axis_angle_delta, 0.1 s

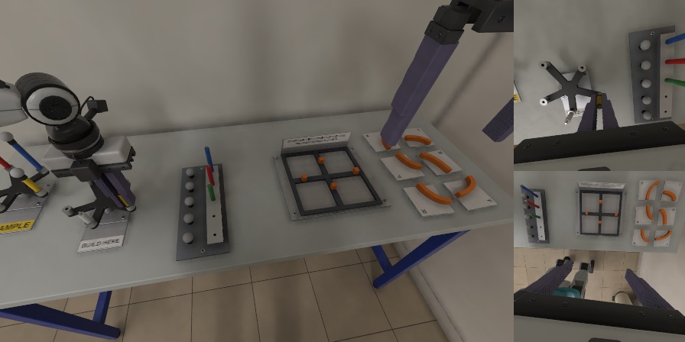R 360 -254 334, 0 0 -100, 0 -100 0, 128. L 461 281 77, 0 0 -100, 10 -99 0, 11. Base. Camera 148 -4 515, 66 -4 -75, -6 -100 0

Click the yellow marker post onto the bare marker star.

right position: 0.0 0.0 0.0
left position: 0.0 0.0 0.2; gripper: 3.2
base: 0.0 0.0 0.0
